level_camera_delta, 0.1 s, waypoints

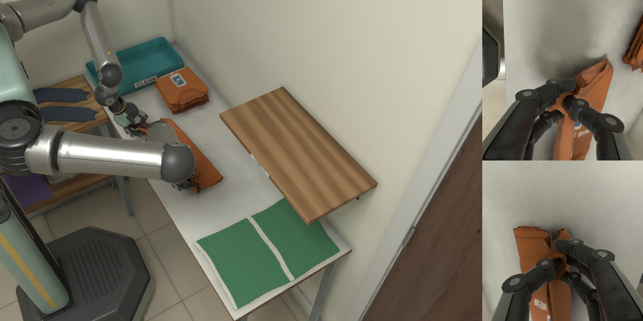R -174 1312 957, 34 92 17, -73 38 -57, 1, tips 0 -9 145, 23 -1 144, 0 11 147, -23 -3 145. L -365 1308 1196, 32 92 21, 72 -38 57, 3, tips 0 8 144, 23 6 144, 0 -12 147, -23 -3 146. Base. Camera 2130, 1 78 62, 100 -1 0

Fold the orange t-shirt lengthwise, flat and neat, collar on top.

R486516492499501500499t500512495i500499500m500491497r500496499 L484517491501498498497t500490495i500501500m500509497r500505498 B499500500
